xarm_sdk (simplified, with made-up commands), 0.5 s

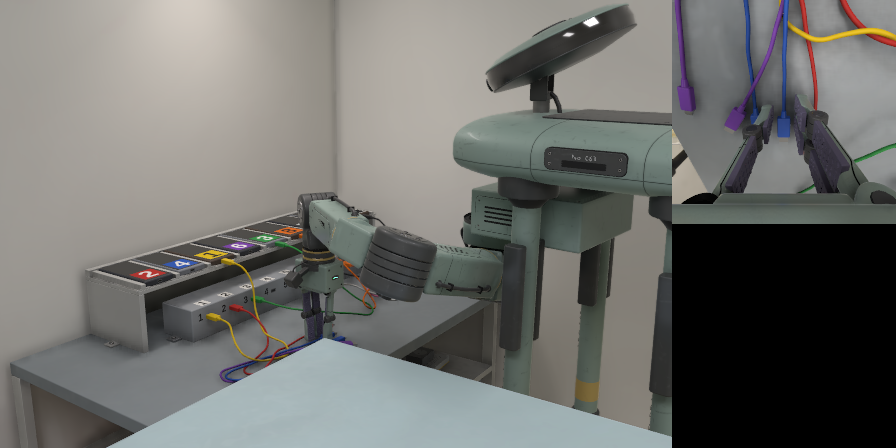R 512 183 20, 0 0 -100, 100 2 0, 24. Base. Camera -461 1153 570, 67 -70 -23, -73 -69 -2
arm.set_servo_cartesian([512.3, 182.8, 19.9, 179.9, 0.1, 90.9])
arm.set_gripper_position(171)
base.move(0.0, 0.0, 0.0)

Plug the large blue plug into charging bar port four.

arm.set_servo_cartesian([512.2, 174.5, 19.9, 179.9, 0.3, 90.9])
base.move(0.2, 0.0, 0.0)
